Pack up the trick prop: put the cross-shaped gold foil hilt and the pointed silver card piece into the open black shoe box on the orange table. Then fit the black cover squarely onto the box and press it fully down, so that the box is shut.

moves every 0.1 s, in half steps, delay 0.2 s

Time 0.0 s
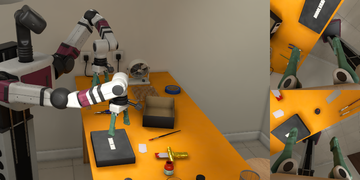C524 R491687569500600500449500414100e434647559 L462676652500600500448500414100e445597705

hold
R500494500 L500494500
R500480500e500480500 L500480500e500482500
R500464500e500464500 L500464500e500464500
R498454500e500456500 L498456500e500458500
R498454500e500458500 L498456500e500460502
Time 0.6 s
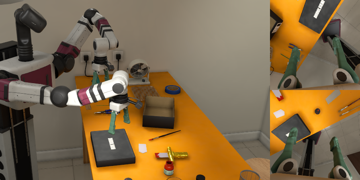C524 R491682569500600500449500414100e434643559 L462672652500600500448500414100e445594705

R500462500e500462500 L498462500e500460500
R500478500e500474500 L500476500e503466497
hold
hold
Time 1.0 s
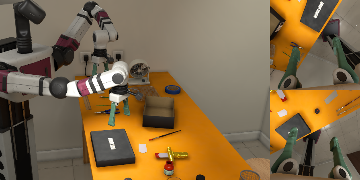C524 R491674569500600500449500414100e434635559 L462664652500600500448500414100e445585705

hold
hold
hold
hold
L510500494497494497500
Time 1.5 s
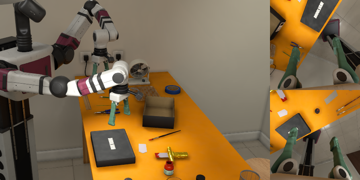C524 R491674569500600500449500414100e434635559 L462664652500600500448500414100e445585704

L527498482490484491500
L546496470481474485500
L565490461472464479500
L584482453463454474500
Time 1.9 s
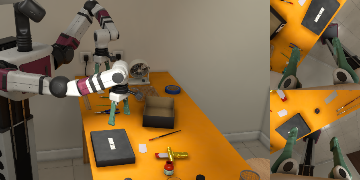C524 R491674569500600500449500414100e434635559 L468663649507600493459496409100e445585705

L599472448453448474500
L612456445441442473500
L620438447432440475500
L621422452423442477500
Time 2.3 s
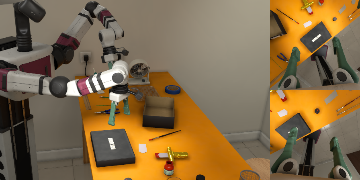C524 R491674569500600500449500414100e434635559 L489657638533589467493468406100e447588707

L617406461417446479500
L608394473411454484500
L595386484408464488500
L581384497410476490500
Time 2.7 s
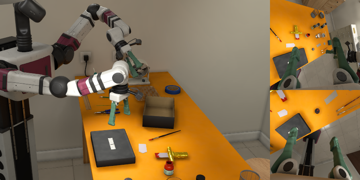C524 R491674569500600500449500414100e434635559 L514637629562553442518419444100e449592709

L564388508413486493500e505520512
L547396518419494494500e505512505
L532406520429502495500
L519418523439508495500
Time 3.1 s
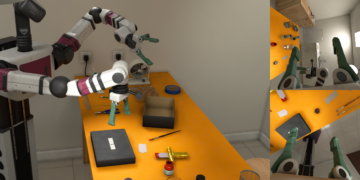C524 R491674569500600500449500414100e434635559 L528614630571507430517402507100e450596711

L509434523451510498500
L503452519461510499500
L501468515474508498500
L500480508484506498500
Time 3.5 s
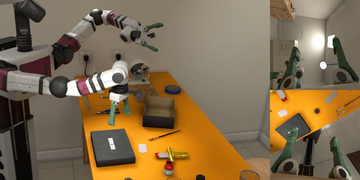C524 R491674569500600500449500414100e434635559 L531598635566477428518412544100e451599713

L499490504
hold
L498500500
hold
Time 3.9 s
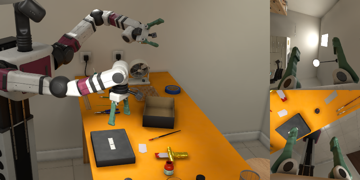C524 R491674569500600500449500414100e434635559 L531597636564473428519414548100e451599713

hold
L500500500500500502500
L503500503494500507500
L509502506487498511500
L516504512481498518500
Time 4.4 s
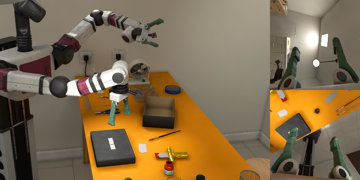C524 R491674569500600500449500414100e434635559 L531597636564474428520415549100e451599713

L524504518473496524500
L533506525464494528500
L541508533459490531500
L549512543454486534500
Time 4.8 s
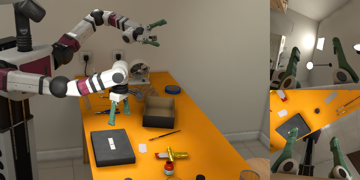C524 R491674569500600500449500414100e434635559 L536598639570472435531429563100e452597711

L556518557448482535500
L561526571444474534500
L564534584443468531500
L563542596442464525500
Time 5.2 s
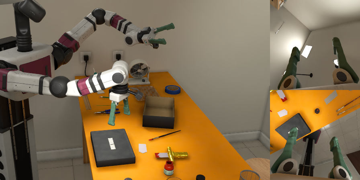C524 R491674569500600500449500414100e434635559 L547601650584472454536466587100e455596707

L558550609443458521500
L547558617447452516500
L534562622452450511500
L519564624459450508500
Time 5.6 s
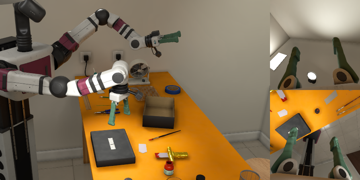C524 R491674569500600500449500414100e434635559 L560611672597477492511513599100e460596700

L503562620464448503500
L491558613469450499500
L481554600476454496500
L475546586483458496500
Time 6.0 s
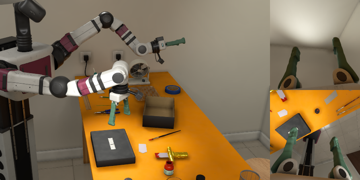C524 R491674569500600500449500414100e434635559 L564625699593484534475541588100e465599695

L473538569486464497500
L474528553490472498500
L480518538495480497500
L488510522497488497500
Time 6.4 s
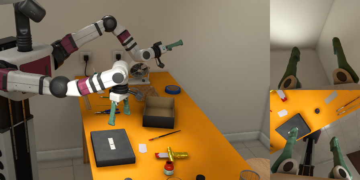C524 R491674569500600500449500414100e434635559 L559635717579488561454553571100e469603692

L494504507
L498500500
hold
hold
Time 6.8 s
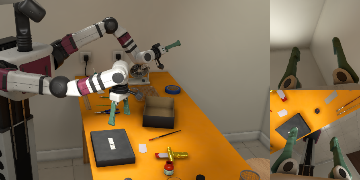C524 R491674569500600500449500414100e434635559 L557637721574488566449555566100e469603691

hold
L502496499500502502500
L508492500501506504500
L514488501500512508500
L518484502500516510500
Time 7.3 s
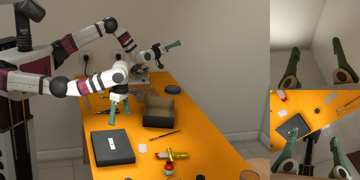C524 R491674569500600500449500414100e434635559 L558636721576490564450554568100e469603692

L520480501501520513500
L521478499506526518500
L519480497510530519500
L516486496516534520500
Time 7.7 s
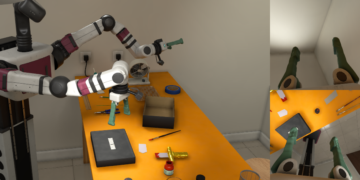C524 R491674569500600500449500414100e434635559 L562632721585496553455548576100e464602701

L510494494521538522500
L502508492527542525500
L497528489533544527500
L490550483539546526500
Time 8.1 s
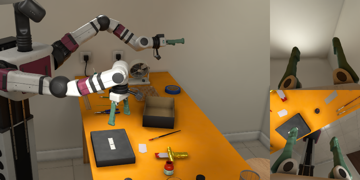C524 R491674569500600500449500414100e434635559 L565631719596506528472528592100e455608715

L485576476545546528500
L483602467549548528500
L482624454550550531500
L480644439550552531500
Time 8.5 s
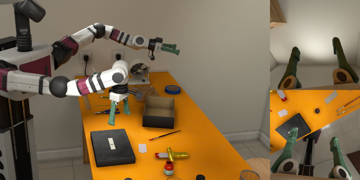C524 R491674569500600500449500414100e434635559 L562646715597522498503493600100e449625725

L477658424550554533500
L474662407548558532500
L467658393545560534500
L461650383543562533500
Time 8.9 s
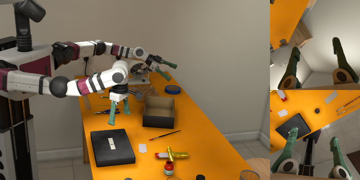C524 R491674569500600500449500414100e434635559 L557680699583549474547463581100e452650722

L456634380540562530500
L451616381534562529500
L448596386530560528500
L448578394527556525500
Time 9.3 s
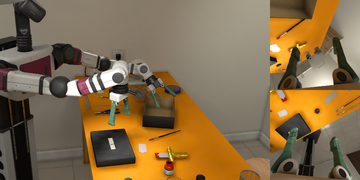C524 R491674569500600500449500414100e434635559 L548710672553575460584459537100e460667707

L451560407523550522500
L454542421518544519500
L461528435515536514500
L470520454512528511500
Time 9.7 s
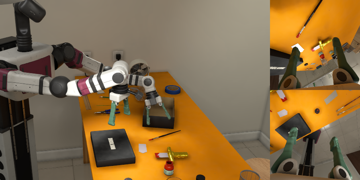C524 R491674569500600500449500414100e434635559 L537725651524588460596471494100e467674692

L481512470506518508500
L489504485503508505500
hold
hold
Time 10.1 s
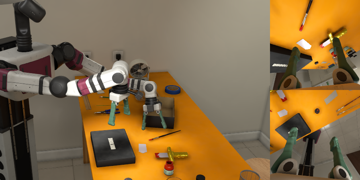C524 R491674569500600500449500414100e434635559 L532728643513592463595478478100e469675685

L491500487501508502479
L482502475505516505460
L473502467508522508460
L468502461508526508460
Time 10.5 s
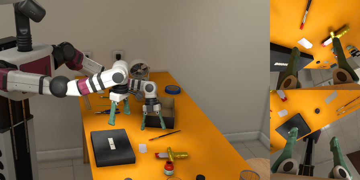C524 R491674569500600500449500414100e434635559 L530728641509593464594480472098e470675683

L467502457510528509460
L467504457510528511460
L466504454512532511460
L463504452512534511460
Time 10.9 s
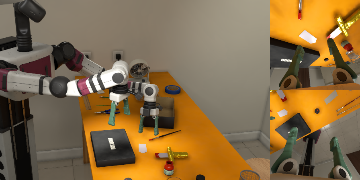C524 R491674569500600500449500414100e434635559 L523729632496595470587489452064e472675675

L470504462510526511460
L480502474506516508468
L488500489503508503500
hold
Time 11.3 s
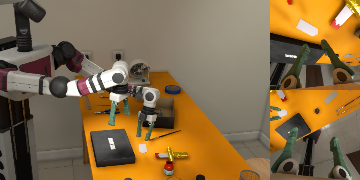C524 R491674569500600500449500414100e434635559 L517730623484596480576499435028e474675665

L500500500
hold
hold
R500510498e500510500 L500510500e500510502
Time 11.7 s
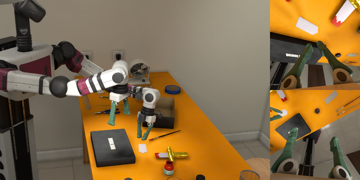C524 R491674569500600500449500414100e434635559 L517730623483597480576500435014e474675664

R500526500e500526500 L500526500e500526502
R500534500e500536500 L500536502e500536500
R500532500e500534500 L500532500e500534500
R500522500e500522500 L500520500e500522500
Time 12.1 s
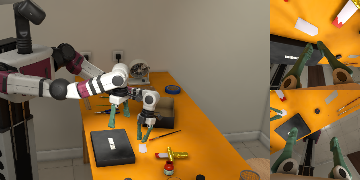C524 R491679569500600500449500414100e434640559 L516735623483597480576500435014e474680664

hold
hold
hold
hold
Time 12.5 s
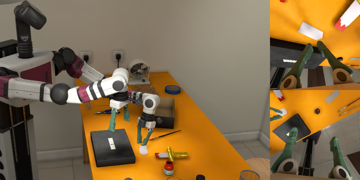C524 R491682569500600500449500414100e434642559 L517737623483597480576500435014e474682664

hold
L508490485507500496500
L514478470515500489500
L518468459520498486500
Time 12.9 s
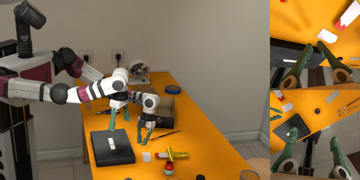C524 R491682569500600500449500414100e434643559 L517737622485597482576500435014e475682663

L519466457522496485500
L517470463518496484500
L513478472514496485500
L508488485
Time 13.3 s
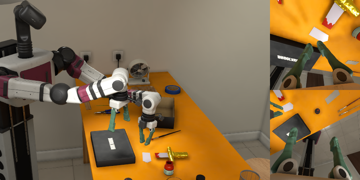C524 R491682569500600500449500414100e434643559 L521730613496600497577501436014e476678653

hold
L500500500
hold
hold
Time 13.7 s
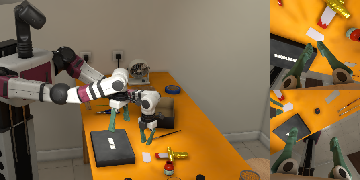C524 R491682569500600500449500414100e434643559 L522728611500600500578500437014e476677650

R499510498e500512500 L500510500e500512500
R498526500e500528500 L500526500e500528500
R500538500e500538500 L500538500e500540500
R502540500e500540500 L500540500e500542500
R500532500e500534500 L500534500e500534500
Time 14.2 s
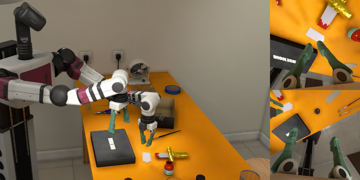C524 R491686569500600500449500414100e434648559 L522732611500600500578500437014e476683650

R498516500 L500518500e500518500
R498504500
hold
hold
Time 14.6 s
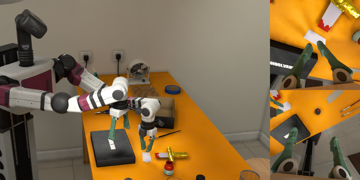C524 R491692569500600500449500414100e434653559 L522738611500600500578500437014e476687650

hold
L500500500
L501498496498500500500
L505494479491496496500
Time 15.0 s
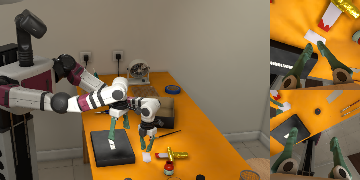C524 R491692569500600500449500414100e434653559 L522738611499600500578500437014e476687650

L514486452478488490500
L525472426462482487500
L533454401448474485500
L537430383435466488500
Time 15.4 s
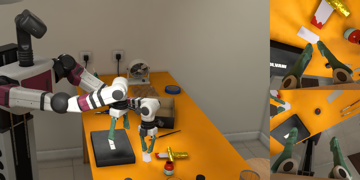C524 R491692569500600500449500414100e434653559 L525735601506598483582485445014e476687649

L541402374421458493500
L545376377412452499500
L545352392405450508500
L548336415401450517500
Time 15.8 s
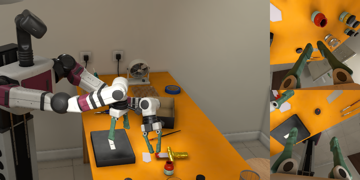C524 R491692569500600500449500414100e434653559 L534715575523575438592462488014e477686647

L551332445399450525500
L552340474404454530500
L550358498412462532500
L546382515422468530500
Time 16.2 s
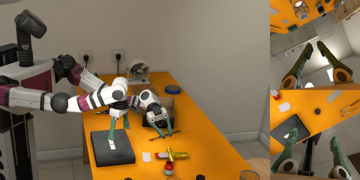C524 R491692569500600500449500414100e434653559 L545679562543525413590491542014e477684645

L539410524436474525500
L529438524452480519500
L518464517470488511500
L506484508486494505500
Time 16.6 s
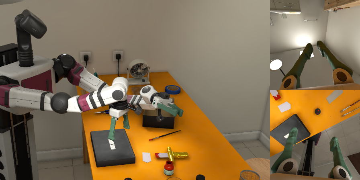C524 R491692569500600500449500414100e434652559 L554659566558495418578532553014e477683644

hold
hold
hold
L502496500498500501500
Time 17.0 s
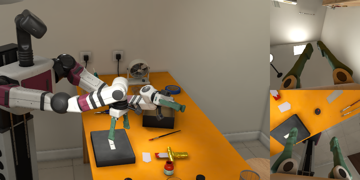C524 R491692569500600500449500414100e434653559 L555657567560491420576537553014e477684643

L505484505488498505500
L511466513475494510500
L519450523461488517500
L526438535447486524500
L531432549435484531500
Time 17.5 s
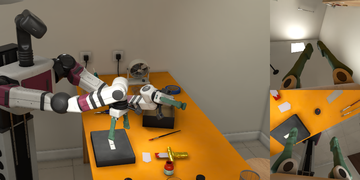C524 R491692569500600500449500414100e434653559 L557652569563484424572549549014e477683642

L538436563422482539500
L545446577410480546500
L547466586403480552500
L544492587399480557500
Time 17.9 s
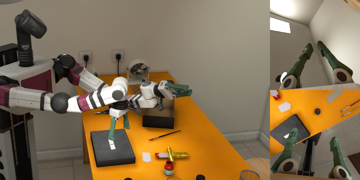C524 R491692569500600500449500414100e434653559 L564638581578468446549585520014e477681640

L541522584396478561500
L533552574395478565500
L521576557399478568500
L510604542407474570500
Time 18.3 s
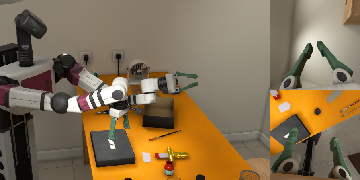C524 R491692569500600500449500414100e434653559 L574639599596480481509588453014e476679636

L501642539420468575500
L488668540435466579500
L471664536448466576500
L456644526458466570500
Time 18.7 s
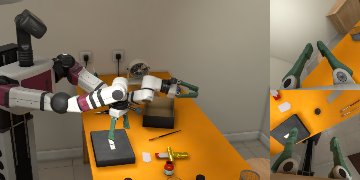C524 R491692569500600500449500414100e434653559 L576665609596528500489538408014e476678633

L448616518469470560500
L448588510477476550500
L455564505484480539500
L468540504489486526500
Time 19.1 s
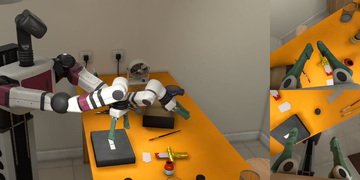C524 R491692569500600500449500414100e434653559 L565697614567574505503504400014e476678634

L483518502495494513500
L495506503
hold
L500498500
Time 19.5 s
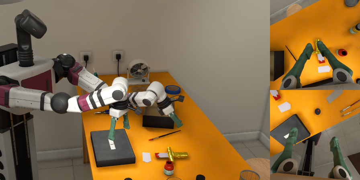C524 R491692569500600500449500414100e434653559 L561703615557582505510499400014e476678634

hold
hold
L500500500
R500506500 L500506500
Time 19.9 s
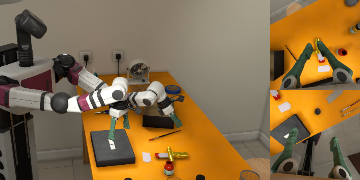C524 R491692569500600500449500414100e434653559 L561703615557582505509500400014e476678634

R500518500e500518500 L500518500e500516498
R500532500e500534500 L500532500e500532498
R500544500e500544500 L500544500e500542500
R500550500e500548500 L500548500e498542500
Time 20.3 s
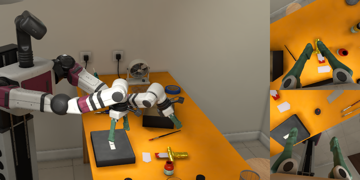C524 R491696569500600500449500414100e434657559 L561707615557582505509500400014e476682634

R500542500e500540500 L500542500e498538500
R500532500e500532500 L498534500e500534498
R498532500e500534500 L498532500e500534498
R498532500e500534500 L500532500e500534498
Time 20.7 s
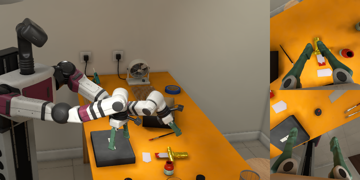C524 R491705569500600500449500414100e434666559 L561716615557582505509500400014e476691634

R500534500e500536500 L500536500e502536499
R500536500e500538500 L500538500e500538500
R500536500e500536500 L500536500e500536500
R500536500e500534500 L500534500e500534500
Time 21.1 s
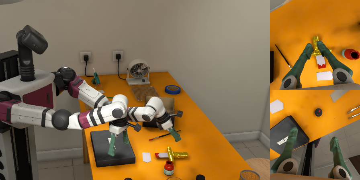C524 R491713569500600500449500414100e433674559 L561725615557582505509500400014e476699634

R500534500e500534500 L498534500e500534500
R500528500e500532500 L498528500e502532500
R500518500e500522500 L500518500e504526499
hold
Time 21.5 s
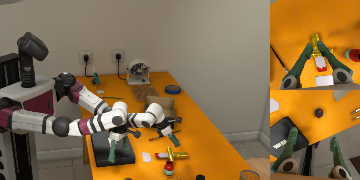C524 R491721569500600500449500414100e434681559 L561732615557582505509500400014e476706634

hold
hold
hold
hold
